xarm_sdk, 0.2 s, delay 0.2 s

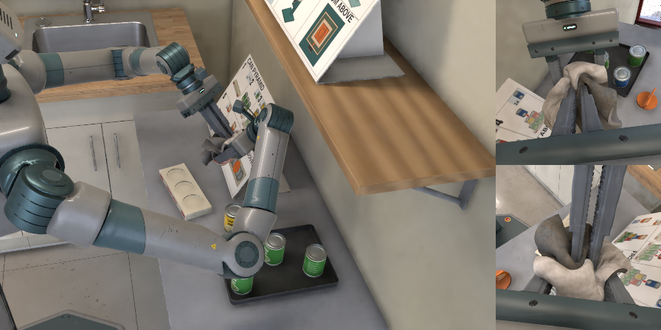R 597 -33 229, -16 61 -78, 91 40 12, 57. L 598 -42 283, 38 -56 -74, -89 -42 -14, 9. Base. Camera 7 -1086 1225, 40 64 -65, 87 -49 6
right.set_servo_cartesian([597.1, -32.6, 228.6, 171.0, -38.2, 119.5])
right.set_gripper_position(381)
left.set_servo_cartesian([597.9, -42.2, 283.1, -169.2, -41.5, -71.9])
left.set_gripper_position(56)
base.move(0.0, 0.0, 0.0)

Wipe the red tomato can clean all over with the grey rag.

right.set_servo_cartesian([597.6, -33.7, 229.5, 170.0, -38.0, 121.2])
right.set_gripper_position(314)
left.set_servo_cartesian([610.3, -62.0, 263.4, -169.2, -41.4, -71.9])
left.set_gripper_position(40)
base.move(0.1, -0.2, 0.0)
